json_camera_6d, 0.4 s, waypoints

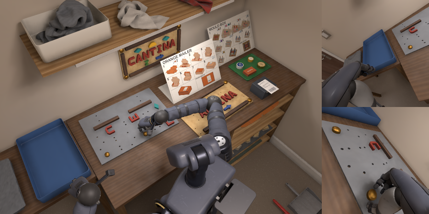R -91 153 1468, 3 65 76, -89 -33 31, 21, tips 15 22 124, 15 72 126, 6 44 74, -10 40 66, -21 39 60. L -297 353 1014, 3 65 76, 74 50 -45, 96, tips 15 12 123, 21 -106 124, 4 -106 125, -13 -107 122, -28 -104 102. Base. Camera 1246, -3 -64 -76
{"right": {"position": [-0.091, 0.153, 1.468], "rotation": [-0.458, 0.684, -0.568, -0.889, -0.334, 0.314], "gripper": 0.021, "thumb": [0.015, 0.022, 0.124], "index": [0.015, 0.072, 0.126], "middle": [0.006, 0.044, 0.074], "ring": [-0.010, 0.040, 0.066], "little": [-0.021, 0.039, 0.060]}, "left": {"position": [-0.297, 0.353, 1.014], "rotation": [0.672, -0.579, 0.462, 0.740, 0.499, -0.451], "gripper": 0.096, "thumb": [0.015, 0.012, 0.123], "index": [0.021, -0.106, 0.124], "middle": [0.004, -0.106, 0.125], "ring": [-0.013, -0.107, 0.122], "little": [-0.028, -0.104, 0.102]}, "base": [0.000, 0.000, 0.000]}

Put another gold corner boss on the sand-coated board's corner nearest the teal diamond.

{"right": {"position": [-0.091, 0.155, 1.470], "rotation": [-0.458, 0.684, -0.568, -0.889, -0.334, 0.314], "gripper": 0.015, "thumb": [0.015, 0.026, 0.124], "index": [0.015, 0.066, 0.125], "middle": [0.006, 0.043, 0.074], "ring": [-0.010, 0.040, 0.066], "little": [-0.021, 0.039, 0.060]}, "left": {"position": [-0.297, 0.353, 1.014], "rotation": [0.672, -0.579, 0.462, 0.740, 0.499, -0.451], "gripper": 0.096, "thumb": [0.015, 0.012, 0.123], "index": [0.021, -0.106, 0.124], "middle": [0.004, -0.106, 0.125], "ring": [-0.013, -0.107, 0.122], "little": [-0.028, -0.104, 0.102]}, "base": [0.000, 0.000, 0.000]}
